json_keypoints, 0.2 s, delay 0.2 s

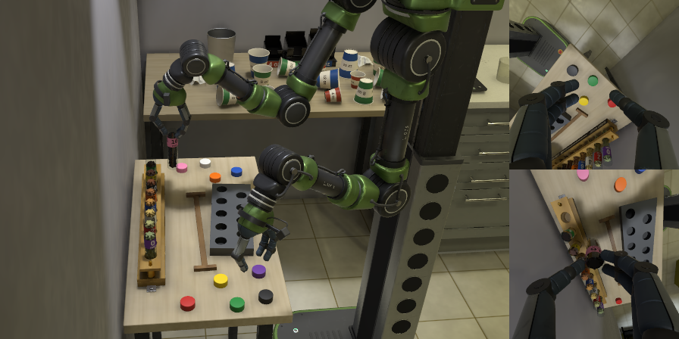R 584 -117 1135, -2 0 -100, -98 22 2, 21, tips 0 -20 144, 12 18 147, -12 18 146. L 412 365 1070, -1 -1 -100, 78 62 -1, 44, tips 0 31 145, 12 -30 147, -12 -30 147. Base. Camera 591 1386 1984, -14 -83 -54, -99 13 4
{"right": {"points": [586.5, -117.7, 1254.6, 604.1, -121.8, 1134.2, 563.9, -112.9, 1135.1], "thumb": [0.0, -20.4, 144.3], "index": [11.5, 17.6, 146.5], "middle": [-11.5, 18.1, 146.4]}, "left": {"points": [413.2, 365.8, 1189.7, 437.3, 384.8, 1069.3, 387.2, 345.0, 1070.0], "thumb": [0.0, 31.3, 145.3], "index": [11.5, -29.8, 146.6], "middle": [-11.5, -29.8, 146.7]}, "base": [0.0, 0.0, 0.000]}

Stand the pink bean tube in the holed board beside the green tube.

{"right": {"points": [643.7, -190.6, 1266.6, 654.6, -192.5, 1146.4, 628.5, -187.2, 1146.9], "thumb": [0.0, -11.2, 141.3], "index": [11.5, 8.9, 143.7], "middle": [-11.5, 10.1, 144.2]}, "left": {"points": [413.2, 365.5, 1189.8, 437.4, 384.5, 1069.4, 387.1, 344.6, 1070.1], "thumb": [0.0, 31.3, 144.9], "index": [11.5, -30.3, 146.1], "middle": [-11.5, -29.9, 146.6]}}
